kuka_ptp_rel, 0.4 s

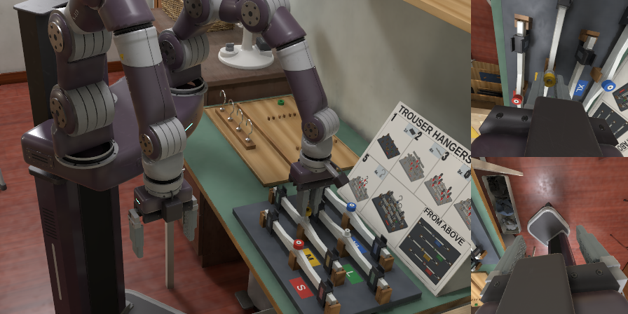R joints 20 6 22 127 0 25 11, 310 -279 211, 0 0 -100, -52 -85 0, 94. L joints -14 31 38 77 0 34 155, 470 85 114, 0 0 -100, 63 77 0, 21. Torso joints 763. Base. Camera 780 -980 931, -36 76 -53, 89 46 6

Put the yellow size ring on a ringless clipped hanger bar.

L: PTP_REL {A1 0.01, A2 1.64, A3 0.39, A4 -0.83, A5 0.00, A6 -1.20, A7 -0.02}
L: GRIP(0.4)
